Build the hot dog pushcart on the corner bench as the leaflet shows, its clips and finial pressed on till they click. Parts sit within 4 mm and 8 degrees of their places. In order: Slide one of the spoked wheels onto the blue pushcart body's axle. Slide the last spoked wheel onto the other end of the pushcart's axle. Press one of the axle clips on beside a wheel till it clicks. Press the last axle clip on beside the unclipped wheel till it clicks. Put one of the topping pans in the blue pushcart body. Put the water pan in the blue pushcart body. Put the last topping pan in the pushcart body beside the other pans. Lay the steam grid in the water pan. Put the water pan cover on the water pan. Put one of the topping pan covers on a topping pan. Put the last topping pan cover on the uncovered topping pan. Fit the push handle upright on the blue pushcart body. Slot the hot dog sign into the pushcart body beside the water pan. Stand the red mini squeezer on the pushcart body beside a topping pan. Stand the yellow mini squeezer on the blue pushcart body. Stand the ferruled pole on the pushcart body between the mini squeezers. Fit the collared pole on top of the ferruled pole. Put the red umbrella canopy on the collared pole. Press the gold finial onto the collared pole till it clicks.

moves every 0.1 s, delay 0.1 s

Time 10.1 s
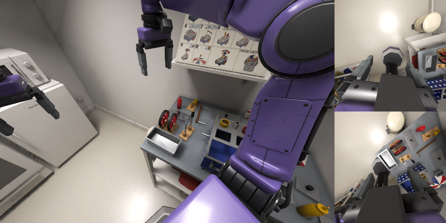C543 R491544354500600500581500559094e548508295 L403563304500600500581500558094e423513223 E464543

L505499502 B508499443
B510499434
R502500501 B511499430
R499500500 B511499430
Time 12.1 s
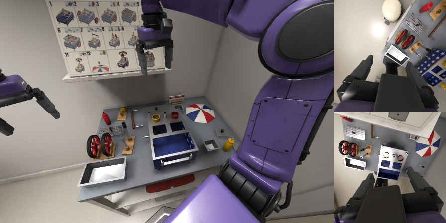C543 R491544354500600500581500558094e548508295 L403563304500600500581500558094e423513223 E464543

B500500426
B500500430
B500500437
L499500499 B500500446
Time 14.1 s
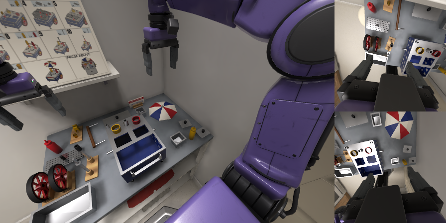C543 R500544354500600500585500553094e552508291 L408563311500600500585500553094e423513228 E468543

E583500
E562500
hold
hold
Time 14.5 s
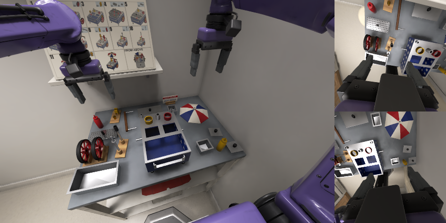C543 R539544348500600500597500523094e569508272 L439563336500600500597500523094e426513253 E486543

hold
hold
hold
hold
L489519495498500499460
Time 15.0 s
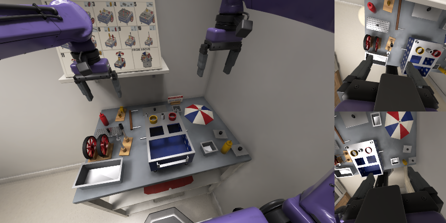C543 R543544347500600500598500520094e570508270 L442563337500600500598500520094e427513255 E488543

L478538490495500499460
L470551487493500499460
L468553486493501499470
L469554486493501498500
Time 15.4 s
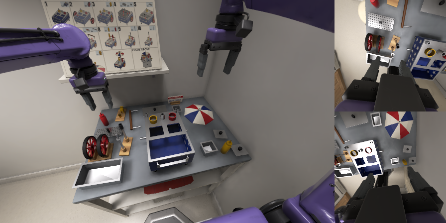C543 R543544347500600500598500520094e570508270 L435576334501600494598500520039e423514254 E488543

L470554485493501498500e475512505
L470553486493500499500e476514507
L471550486494500499500
L480535491
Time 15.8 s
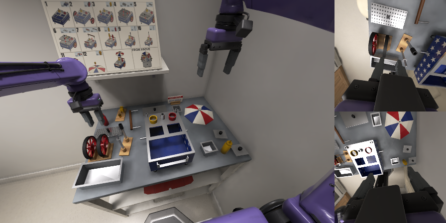C543 R543544347500600500598500520094e570508270 L423595329503599485598500519034e414518256 E488543

L490517495
hold
hold
hold
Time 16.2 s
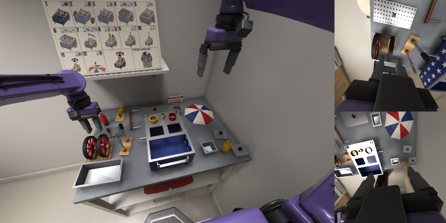C543 R543544347500600500598500520094e570508270 L420602327504599483598500519034e410520257 E488543

L500512499499501500500
L500525497
L501532496
L501530497
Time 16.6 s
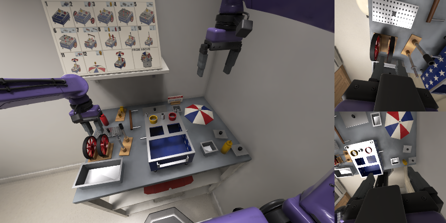C543 R543544347500600500598500520094e570508270 L420607327503598482598500518034e410521259 E488543

L501526497
L500521497
L500517498
L500513499
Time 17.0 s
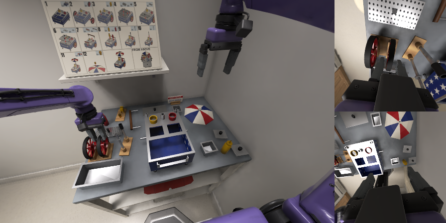C543 R543544347500600500598500520094e570508270 L420617325503598482598500518034e410523261 E488543

hold
hold
hold
L500500500500500500466
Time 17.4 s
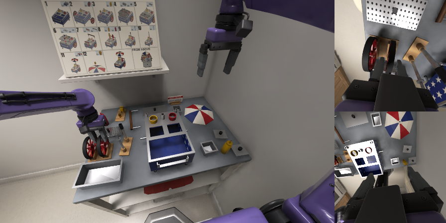C543 R543544347500600500598500520094e570508270 L420619325503598482598500518034e409524262 E488543

hold
hold
hold
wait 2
L500489500
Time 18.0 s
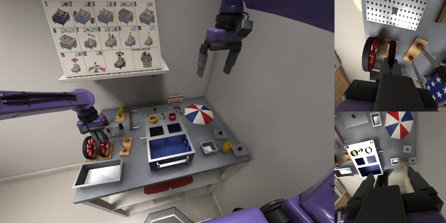C543 R543544347500600500598500520094e570508270 L420619325503598482598500518013e409524262 E488543

L500478499
L501469498e500490486
L502466494501500501500e499488483
L504461486502500501500e500483473
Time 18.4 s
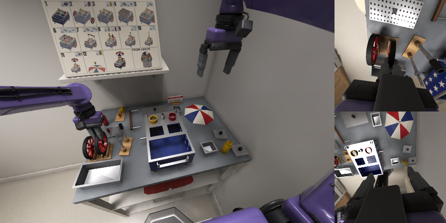C543 R543544347500600500598500520094e570508270 L420612325503598483598500518013e410522260 E488543

L505455477503500501500
L507451470504500501500
L511449467505500501500
L521451469505499501500e501485454
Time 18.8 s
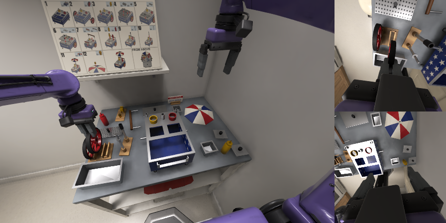C543 R543544347500600500598500520094e570508270 L422596317502599488598500518013e410515247 E488543

L532456474505499501500e484498464
L545468484506499501500e484503481
L553479493507500501500e495502495
L560491501506500501500e504500510
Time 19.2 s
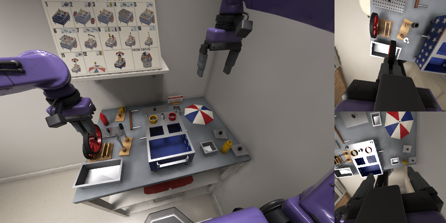C543 R543544347500600500598500520094e571508270 L434581309500600496598501519013e407512234 E488543

L563499506506500501500e505503522
L561509512507499501500e504507533
L554520519508499500500e504510539
L539533526508499500500e507512540
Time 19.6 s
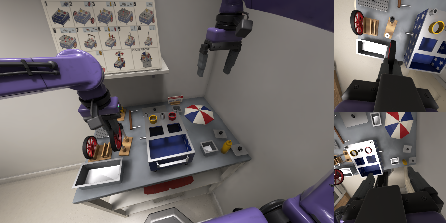C543 R543544347500600500598500520094e570508270 L456581311497600504598502520013e409512240 E488543

L524545530507500500500e509512538
L509552533506500500500e509514535
L500554533506500500500e507515533
L495554532506500500500e508515530
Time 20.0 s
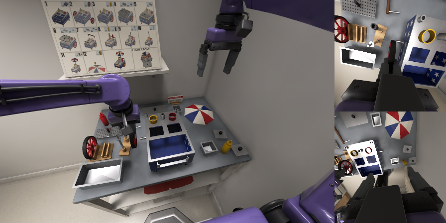C543 R543544347500600500598500520094e570508270 L464597322497599511598501521013e413517253 E488543

L494552528505500500500e511513527
L495549520e512513524
L497543511502500500500e509512519
L499529504e505508512
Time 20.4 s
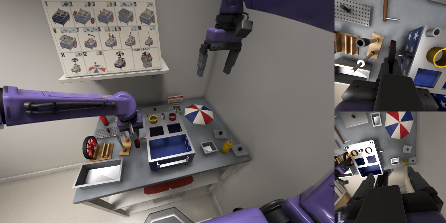C543 R543544347500600500598500520094e570508270 L462615331496599516598500521013e416522264 E488543

Le502504506
hold
hold
hold
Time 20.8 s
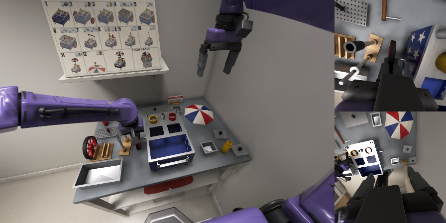C543 R543544347500600500598500520094e570508270 L462621332497599517598500521013e418524267 E488543

hold
L502500501
L505499502
L506499502500501500500
L507499501
L507500501
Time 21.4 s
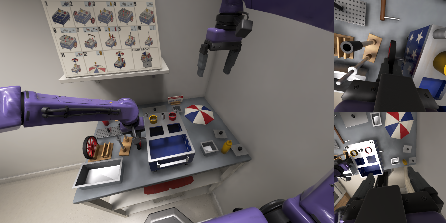C543 R543544347500600500598500520094e570508270 L463620332497599517598500520013e419524267 E488543

L507500501
L507500501
L507500501
L507500502
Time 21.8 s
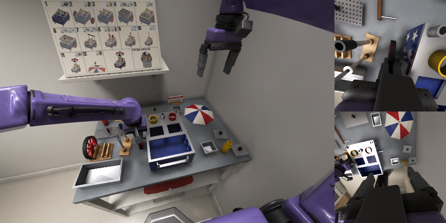C543 R543544347500600500598500520094e570508270 L466620332497599517598500520013e420524268 E488543

L506499502
L504499501
hold
hold
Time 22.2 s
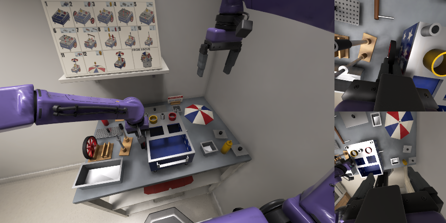C543 R543544347500600500598500520094e570508270 L468620333497599517598500520013e422524269 E488543

hold
L500500500500500500510
L500500500500500500506
hold
hold
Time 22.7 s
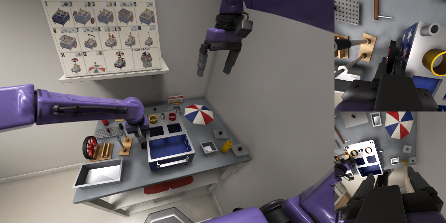C543 R543544347500600500598500520094e570508270 L468620333497599517598500520021e422524269 E488543

L500493498
L501480496
L499474495501500498500e488493487
L494477495501501494500
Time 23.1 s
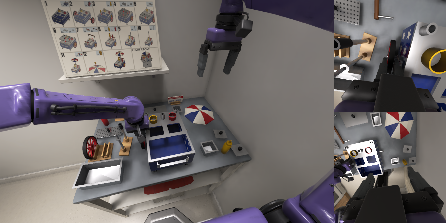C543 R543544347500600500598500520094e570508270 L468618332497599517598500520019e422523268 E488543

L488488495502502489500
L481499497503503484500
L482505497503502485500
L489505498
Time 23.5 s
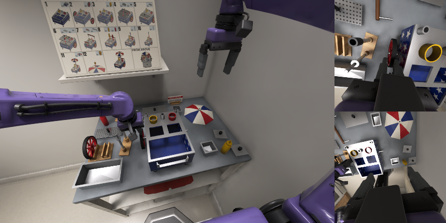C543 R543544347500600500598500520094e570508270 L464612331508598519598488518019e410524262 E488543

hold
hold
L502500500500501500481
L500500500
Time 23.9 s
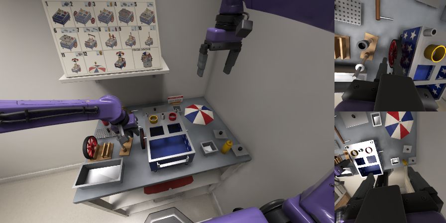C543 R543544347500600500598500520094e570508270 L462613331517596521597480517019e404526260 E488543

hold
hold
L500507501
L501519503
